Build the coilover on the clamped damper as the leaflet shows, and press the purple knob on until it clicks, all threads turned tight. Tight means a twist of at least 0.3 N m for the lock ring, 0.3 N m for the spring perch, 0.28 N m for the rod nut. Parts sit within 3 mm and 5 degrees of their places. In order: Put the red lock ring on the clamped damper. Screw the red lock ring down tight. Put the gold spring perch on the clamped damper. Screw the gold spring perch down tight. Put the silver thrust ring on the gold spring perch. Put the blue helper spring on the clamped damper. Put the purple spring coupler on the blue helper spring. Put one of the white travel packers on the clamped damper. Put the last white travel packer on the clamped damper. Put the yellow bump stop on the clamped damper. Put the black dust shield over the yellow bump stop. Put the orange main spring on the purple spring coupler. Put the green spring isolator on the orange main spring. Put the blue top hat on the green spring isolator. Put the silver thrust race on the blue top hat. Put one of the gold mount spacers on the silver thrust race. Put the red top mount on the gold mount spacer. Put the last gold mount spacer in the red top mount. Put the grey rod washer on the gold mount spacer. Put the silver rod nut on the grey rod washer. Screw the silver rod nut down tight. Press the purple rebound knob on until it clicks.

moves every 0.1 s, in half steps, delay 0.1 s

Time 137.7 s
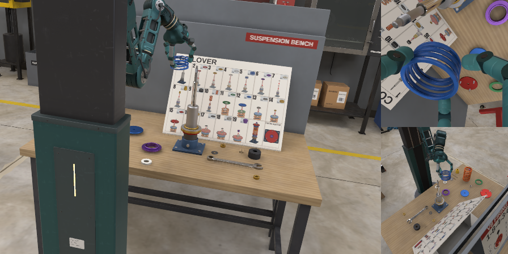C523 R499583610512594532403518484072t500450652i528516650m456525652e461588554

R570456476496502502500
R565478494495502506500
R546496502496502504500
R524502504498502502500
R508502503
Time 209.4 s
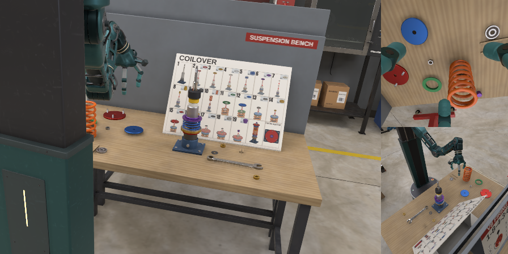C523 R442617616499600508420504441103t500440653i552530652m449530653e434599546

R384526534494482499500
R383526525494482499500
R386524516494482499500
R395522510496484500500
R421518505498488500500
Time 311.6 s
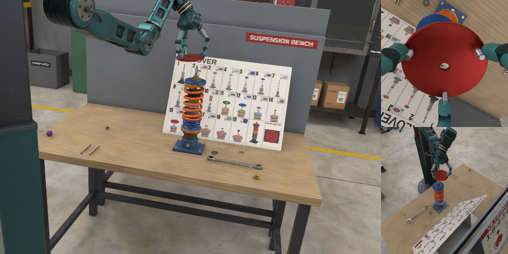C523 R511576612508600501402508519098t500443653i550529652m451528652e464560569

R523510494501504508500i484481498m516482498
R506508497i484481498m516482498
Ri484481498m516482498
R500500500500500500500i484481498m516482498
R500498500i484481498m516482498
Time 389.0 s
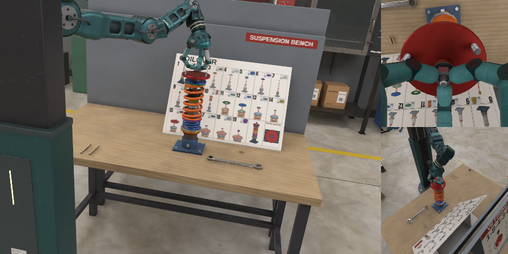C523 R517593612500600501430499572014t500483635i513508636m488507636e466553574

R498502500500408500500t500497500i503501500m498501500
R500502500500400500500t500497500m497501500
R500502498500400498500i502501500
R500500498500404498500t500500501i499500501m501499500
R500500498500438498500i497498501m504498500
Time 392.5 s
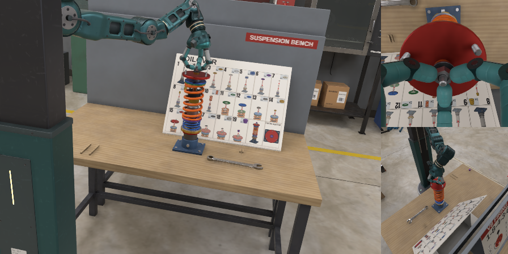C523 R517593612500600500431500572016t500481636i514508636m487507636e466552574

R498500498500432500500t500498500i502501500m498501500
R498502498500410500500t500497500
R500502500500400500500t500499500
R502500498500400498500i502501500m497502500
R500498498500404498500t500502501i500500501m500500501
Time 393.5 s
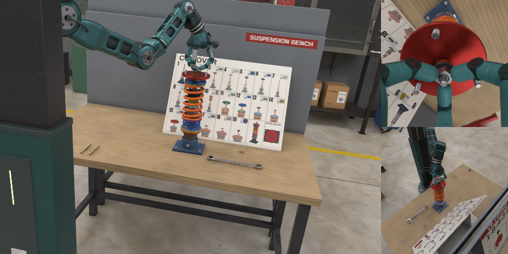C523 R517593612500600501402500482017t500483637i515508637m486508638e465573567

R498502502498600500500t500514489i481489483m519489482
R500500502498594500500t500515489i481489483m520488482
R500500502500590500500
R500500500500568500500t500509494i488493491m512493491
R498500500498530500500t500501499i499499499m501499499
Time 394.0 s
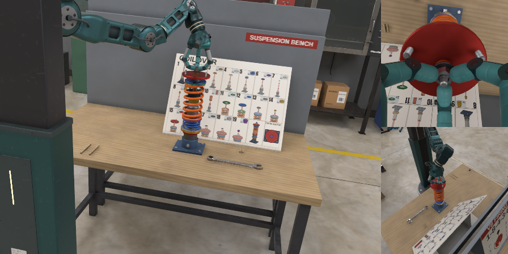C523 R517593612500600501422499563016t500483636i514508636m487508637e465557573

R498500500498484500500t500499500i501500500m499500500
R498500500500442500500t500498500i502501500m498501500
R498500500500414500500t500497500i502501500m498501500
R500502500500402500500t500497500i503502500m497502500
R500500498500400500500t500497500
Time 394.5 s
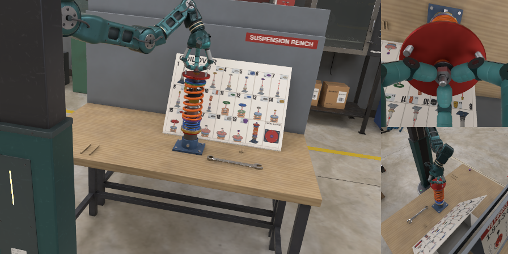C523 R517593612500600500410500544019t500481636i515509636m486508637e464563572

R500500498500402500500
R502500498500422498500t500506500i496498500m504497500
hold
R500500498502514500500
R498500502502558502500t500500499i499500499m501499499
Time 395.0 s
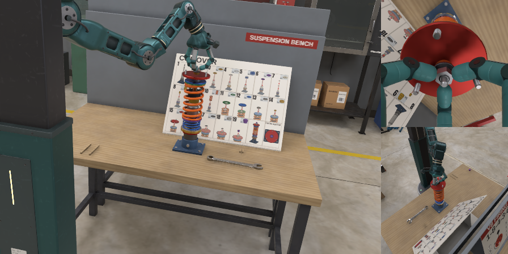C523 R517593612501600500403500474018t500482637i515509637m486508637e465574567

R498500502500588502500t500505496i493496495m508495494
R498500502498598500500t500511492i485491488m515491487
R500500502498598500500t500516489i480489483m520489482
R500500502500590500500
R500500500500578500500t500511492i486492489m514492488
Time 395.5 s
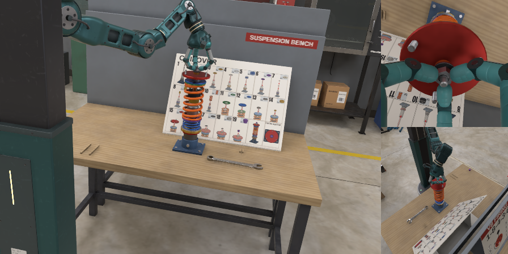C523 R517593612499600501410499545016t500483636i514508636m487507636e465563572

R498500500498542500500t500503498i495497497m505497497
R498500500498500500500t500499500i501500500m499500500
R498500500500454500500t500498500i501501500m499501500
R498500500502420500500t500497500i502501500m498501500
R498500498500404500500t500497500i503502500m497502500
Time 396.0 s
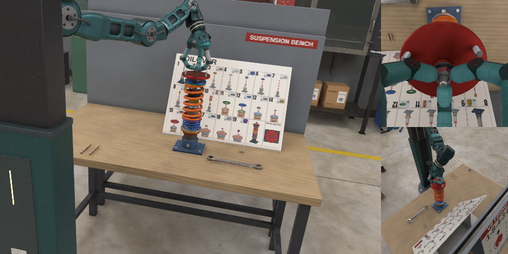C523 R517593612500600500422500562017t500482636i515509636m487508636e465557574

R500500498500402500500
R502500498500404500500
R502500498500412498500t500505500i497498500m503498500
R500500498500450498500t500506500m504498500
R500500498500496500500m504498500
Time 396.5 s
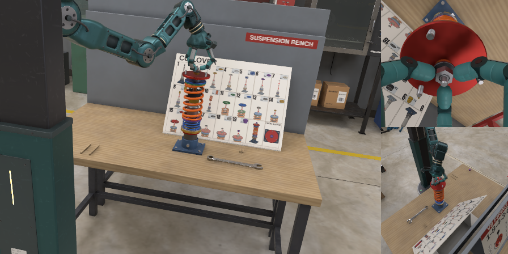C523 R517593612500600500402500481023t500480636i517510636m484509636e465573567

R498500502502546502500t500499500i496498500m501500500
R498502502500582502500t500503498i496498498m505497497
R500502502500598500500t500509493i489493491m512493490
R500500502500598500500t500515490i483490485m519489484
R500500502498594500500t500516489i481489483m520488482
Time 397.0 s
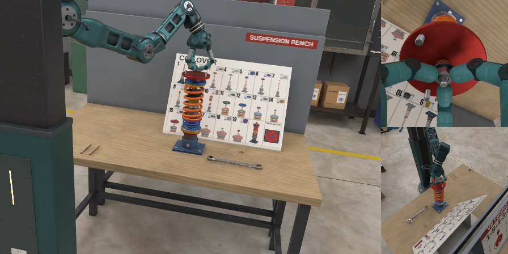C523 R517593612499600501403499523016t500483636i514508636m487508636e464567571

R500500502498586500500t500514491i484490487m517490486
R498500500498552498500t500506497i493496495m508495495
R498500500500512500500t500499500i500500501m499500500
R498500502500466502500t500498500i501501500
R498500500500430500500t500497500i502501500m498501500
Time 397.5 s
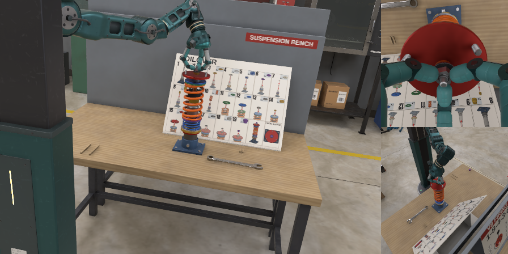C523 R517593612501600500431500572016t500483636i514508636m487508637e466553574

R498502500500408500500t500497500i503502500m497502500
R500502498500400500500
R502500498500400498500t500498499i502501500
R502500496500406498500
R500500498500436500500t500501500m498501500
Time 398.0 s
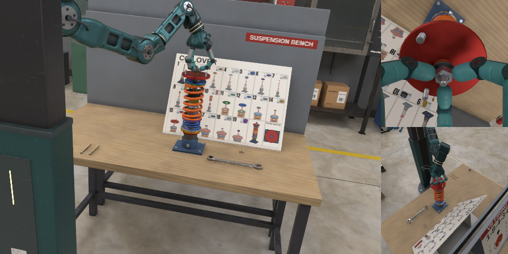C523 R517593612500600500400500501023t500479636i517510636m484509636e464571569

R500500498502474500500
hold
R500500500500500500500i501500500
hold
Rt500502500i499499500m501499500
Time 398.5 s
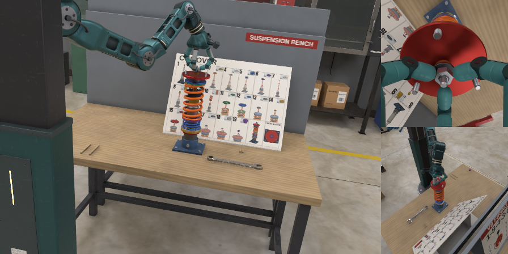C523 R517593612500600500404500472024t500480636i517510636m482510636e465574566

R500500500500504500500t500505500i496498500m504498500
R500500500500510500500
R498500502500538500500t500504500i496498500m504497500
R498500502500572500500t500498500i496498500m504497500
R498500502500592500500t500501498i497498498m503499498
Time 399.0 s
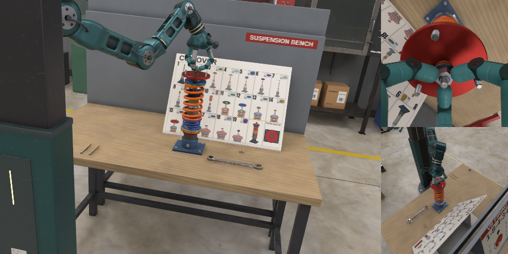C523 R517593612500600501401500484017t500483637i515509637m486508637e465573567

R498500502500598500500t500508494i490494492m510494492
R500502502500596500500t500515490i483490485m516491485
R500500502498590500500t500516488i481489483m518489483
R500500500498564500500t500508495i490494493m510494493
R500500500500524500500t500499500i500500501m500500501
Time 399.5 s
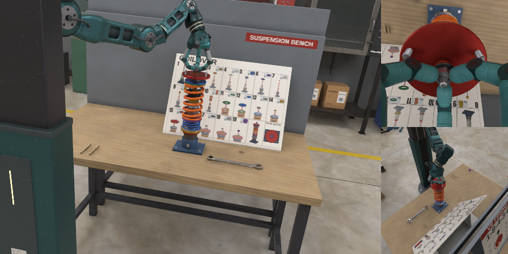C523 R517593612500600501423500564015t500483636i513508636m487508636e465557574

R500500502500480502500t500498501i502501501m499501501
R500502502500438502500t500497500i503502500m498501500
R498504500500412500500t500496500i503502500m497502500
R498502498500402498500i503502500m497502500
R500500498500400498500t500497500
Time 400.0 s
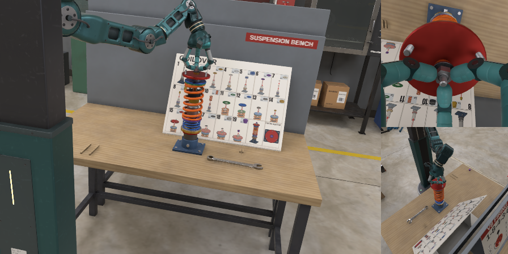C523 R517593612499600501409499543019t500480636i515509636m486508636e464563572

R500500498500402500500
R500500498500426500500t500506500i496498500m504498500
R502500498t500506501
R502500500502518500500
R500500502500562500500t500499500i496498500m504497500
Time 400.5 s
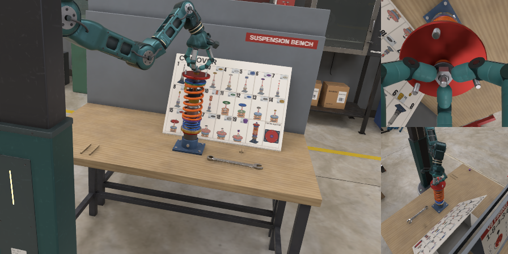C523 R517593612500600500403500475020t500481636i516509636m485509636e465574567

R498500502500590500500t500502498i496498497m504497497
R498502502500598500500t500509494i488493491m512493491
R500502502500596500500t500515490i482490484m517490484
R500500502498590500500t500516489i481489483m519489483
R500500500498574500500t500510494i487492490m513492490
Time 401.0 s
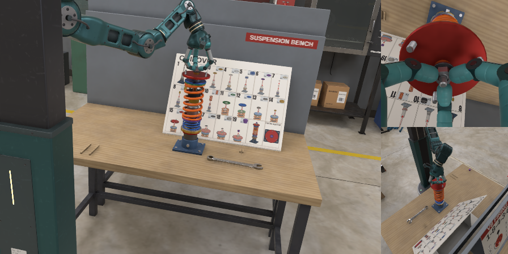C523 R517593612500600501411499546014t500483636i513508636m488507636e465563572

Rt500502499i497498498m503498498
R500500500500494500500t500499500i501500500m499500500
R498500500500450500500t500498500i502501500m499501500
R498502500500418500500t500497500m498501500
R498502500500404500500t500496500i503502500m497501500
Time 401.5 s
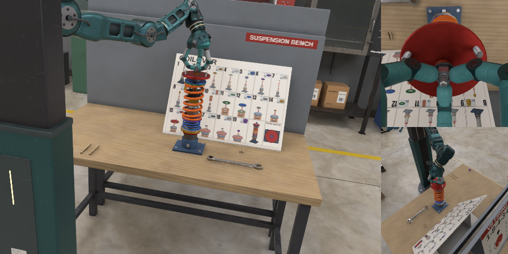C523 R517593612500600500421500561016t500482636i514508636m487507636e465558574

R500502500500400500500t500496500m497502500
R500500498500400500500
R502500498502416498500t500505500i497498500m504498500
R502500498502454498500
R500500498500502500500t500506500
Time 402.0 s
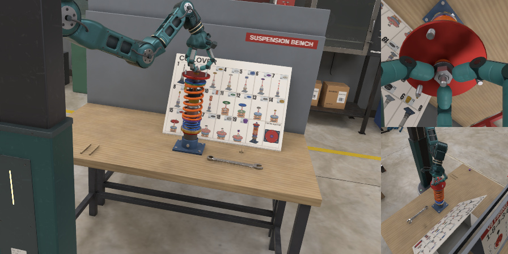C523 R517593612500600500401500486024t500478636i516509636m484509637e465573567

R500500502500550502500t500505500m500500499
R500500502500584502500t500503497i495497496m506496495
R500500502500598500500t500508494i488493491m513493490
R498500502500598500500t500513489i482489484m519489484
R498500502498592500500t500514490i480489483m520489483
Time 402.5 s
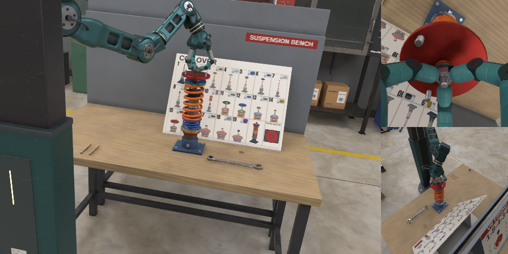C523 R517593612499600501401499516015t500484636i514508636m487507636e464567571

R498500500498582500500t500512492i484491487m516491487
R498498500498550498500t500504497i493496496m507496496
R498498500500508500500t500499500i501500500m499500500
R498500500500462500500t500498500i501501500
R498502500500426500500t500498500i502501500m498501500
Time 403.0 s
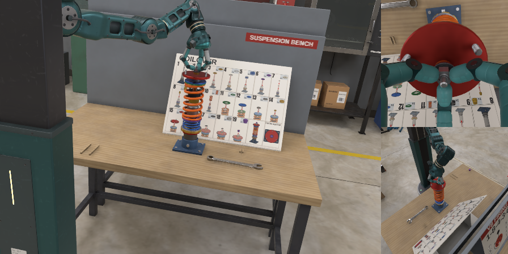C523 R518593612500600501430500571014t500483636i513508636m488507636e466553574

R498502500500406500500t500497500i503502500m497502500
R500502498500400500500t500497500i503502500m497502500
R500502498500400500500
R500500498500406498500t500500501i498499501m501499501
R500500500500442498500i496498501m504498501
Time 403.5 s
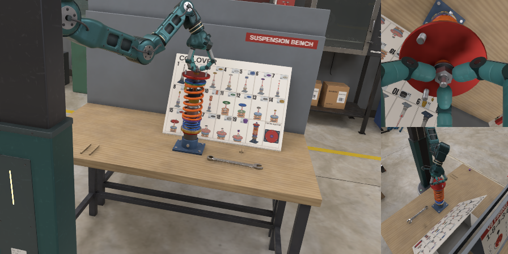C523 R517593612499600500400499500022t500479636i517510636m484509636e464571569

R500500498500486500500
R500500500500536500500i495497500m504497500
R500500502500576500500t500502499i498499499m502499499
R500500502500596500500t500507496i493496494m508495494
R502500502500600500500t500512493i486492488m514492488
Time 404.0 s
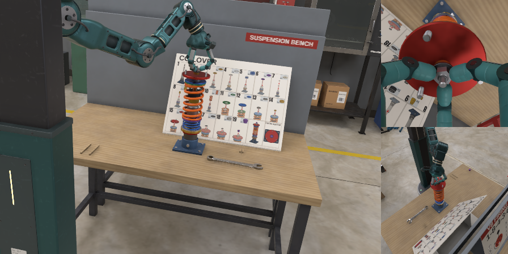C523 R517593612500600500400500501017t500480637i513508637m487507637e464571569

R502500502500594500500t500515489i481489482m520489481
R502500502500588500500t500514491i482489484m519489483
R502500500498560500500t500507496i491495493m510494493
R500498500498522500500t500499500i500500501m500500501
R500500500500476500500t500498500i501501500m499501500
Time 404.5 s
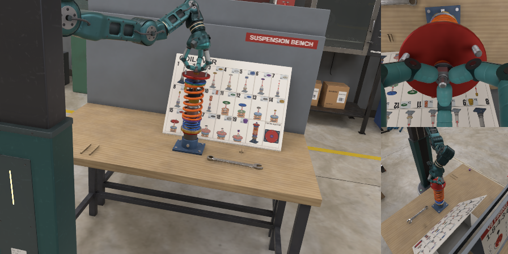C523 R517593612500600501428499569014t500483635i513507636m488507636e466553574

R500500500502434500500t500497500i502501500m498501500
R498502498500410500500t500497501i503501500m497502500
R500502498500400500500t500497500i503502500m497502500
R500502498500400500500
R500500496500402498500t500501501i500500501m501500500
